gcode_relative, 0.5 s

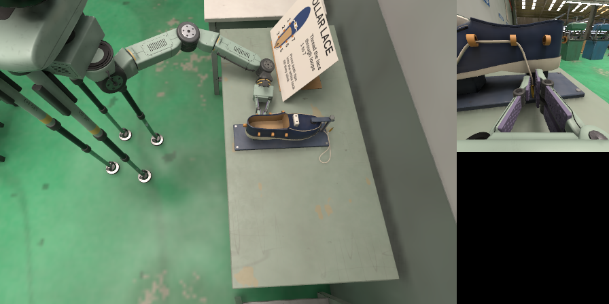R 838 19 48, 10 -99 -7, -99 -10 0, 8. Base. Camera 809 -526 1024, -7 35 -93, 98 21 0

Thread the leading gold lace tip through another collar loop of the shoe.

G91 G1 X-0.8 Y1.9 Z0.1 A0.0 B0.0 C0.0 S9.0
